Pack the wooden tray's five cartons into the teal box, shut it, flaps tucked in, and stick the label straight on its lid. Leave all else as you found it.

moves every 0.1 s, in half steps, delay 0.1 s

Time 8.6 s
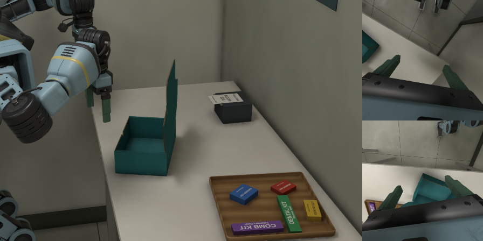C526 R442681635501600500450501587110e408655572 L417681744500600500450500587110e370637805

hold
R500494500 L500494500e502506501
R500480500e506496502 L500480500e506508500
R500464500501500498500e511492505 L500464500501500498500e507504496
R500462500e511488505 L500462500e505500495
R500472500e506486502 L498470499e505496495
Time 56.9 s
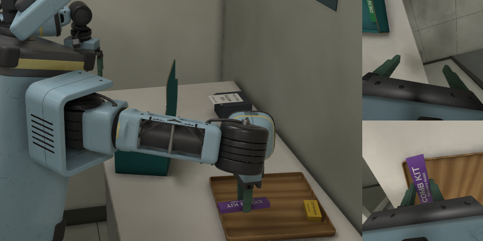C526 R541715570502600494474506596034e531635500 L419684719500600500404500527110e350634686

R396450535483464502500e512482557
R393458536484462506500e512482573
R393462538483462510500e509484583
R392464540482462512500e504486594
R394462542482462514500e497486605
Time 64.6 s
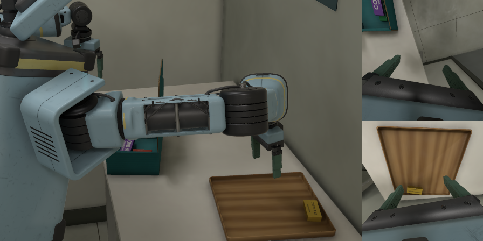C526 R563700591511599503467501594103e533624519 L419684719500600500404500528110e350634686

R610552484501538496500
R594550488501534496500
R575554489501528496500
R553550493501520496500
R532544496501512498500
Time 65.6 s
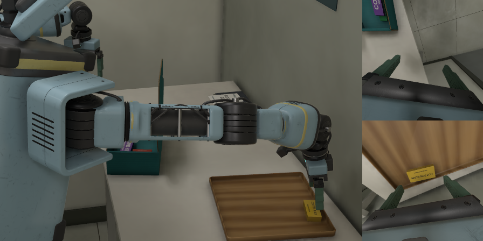C526 R595719587514599500504499600103e531641538 L419684719500600500404500527110e350634686

R498512499
R496526501498500501497
R494538500
R494544500500500500497
R498540499
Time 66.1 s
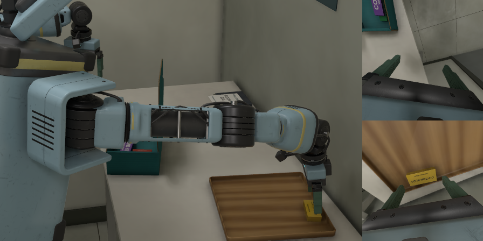C526 R594725587514599499504500600096e530644540 L419684719500600500404500527110e350634686

R500534500500498500497
R500524500
R500510500500500500497
hold
R500500500500500500497
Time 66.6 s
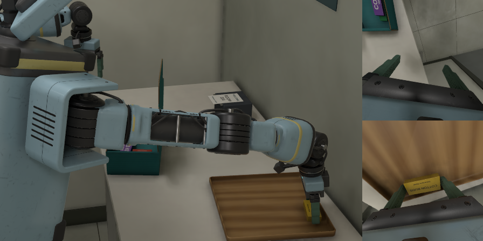C526 R593732586514599499504500600087e528650543 L419684719500600500404500528110e350634686

hold
R500500500500500500497
hold
R500500500500500500497
hold
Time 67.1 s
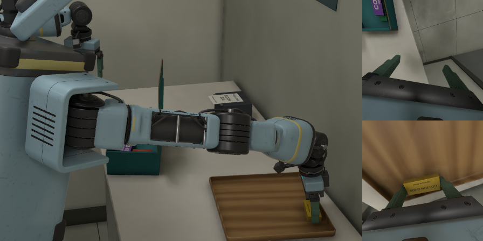C526 R593732586514599499504500600081e528650543 L419684719500600500404500527110e350634686

R500500500500500500497
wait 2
R496490501
R491472502
R477456500e521448460
R456448501499502502500
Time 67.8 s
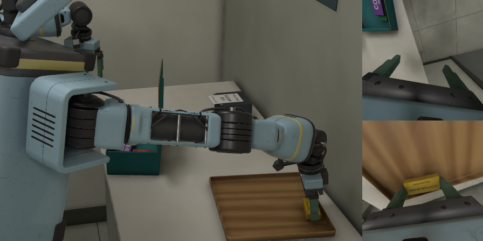C526 R593731587514599499504500600079e530647541 L419684719500600500404500527110e350634686

R437444502499502504500
R418448505499502504500
R401452505498502506500
R389458506500502506500
R380462508e500464461
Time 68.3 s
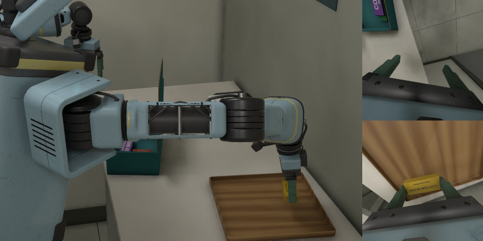C526 R574715588512599498506501600079e533632525 L419684719500600500404500527110e350634686

R376466509499498504500e499468473
R376470509e498476483
R376476509499496504500e499484496
R377472511499492502500e499482504
R378478509498488499500e499486520
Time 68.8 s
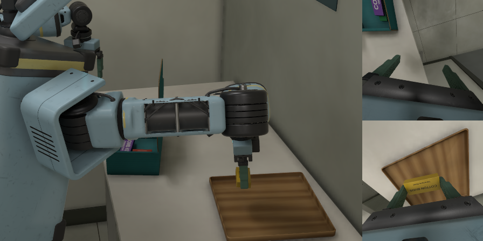C526 R542706590510599499504501600079e533624518 L419684719500600500404500528110e350634686

R379474513499486498500e498482532
R380474516497484497500e495476550
R379474518493482496500
R382470525493484496500
R385468530490488497500
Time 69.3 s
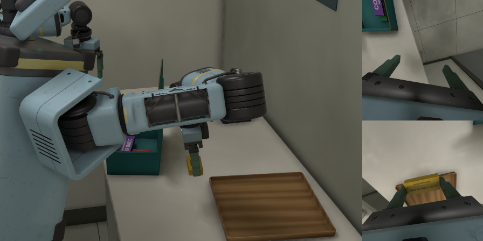C526 R512700593513599498493503600079e532618529 L419683719500600500404500527110e350634686

R389468543490492499500e468476612
R395472559491494502500e456478619
R409484577493500502500e449490615
R424494594498504501500e442502609
R439504606501508502500e439512600
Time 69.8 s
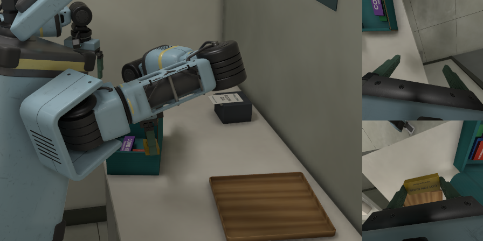C526 R480692607515598491484512598079e522614559 L419684719500600500404500527110e350634686

R451516613504510501500e437522589
R464522619506510500500e435528580
R472526621508512500500e433534573
R480534621508512500500e431542567
R486536623511512499500e425544563
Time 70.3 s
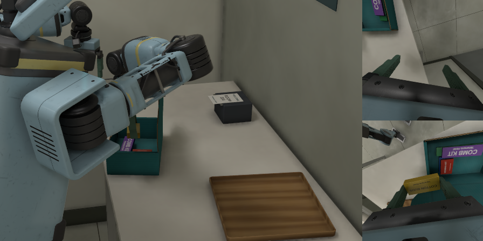C526 R466696637513599492494509599079e505620583 L419684719500600500404500527110e350634686

R490540617511512499500e421548558
R493544606509512498500
R497538580509510498500
R502536548507506498500
R506524524
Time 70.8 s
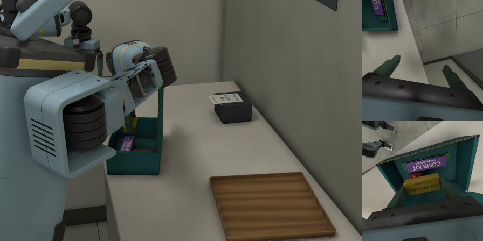C526 R462706666513599497505503600079e483633598 L419684719500600500404500527110e350634686

hold
hold
hold
hold
R490504499
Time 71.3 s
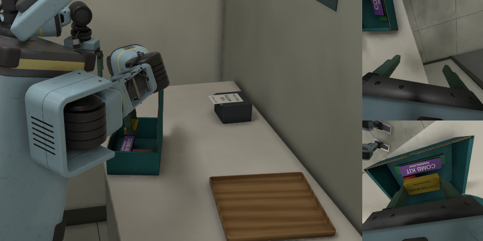C526 R463709669514599498506501600079e480635599 L419684719500600500404500527110e350634686

R480512499
R480536499
R492556500
R498556499
R500542500
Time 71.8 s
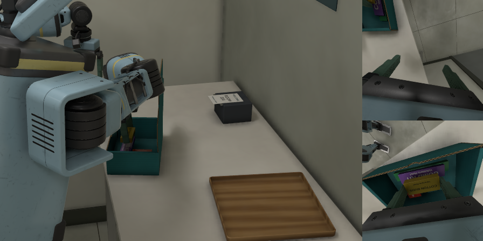C526 R459718669514599498506501600079e477640600 L419684719500600500404500527110e350634686

R500530500
R500522500
R500512500
R500504500
hold
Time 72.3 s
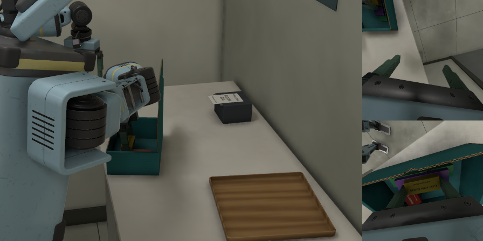C526 R459724669514599498506501600079e475645600 L419684719500600500404500527110e350634686

hold
R500502500500500500512
hold
hold
hold
R500492500
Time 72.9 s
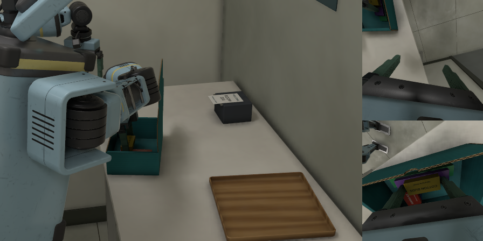C526 R459724669514599498506501600091e475646600 L419684719500600500404500527110e350634686

R500476500
R500454500
R497432495
R489424480
R478428459e543436485
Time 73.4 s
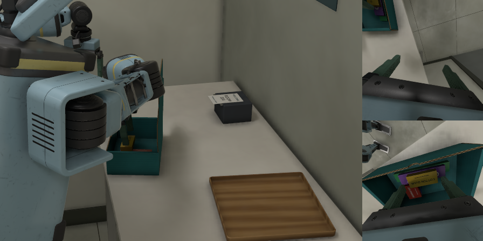C526 R459717668514599499506501600091e478640599 L419684719500600500404500528110e350634686

R472438443e546440481
R467446437e541450480
R469460444
R478470459
R488484474
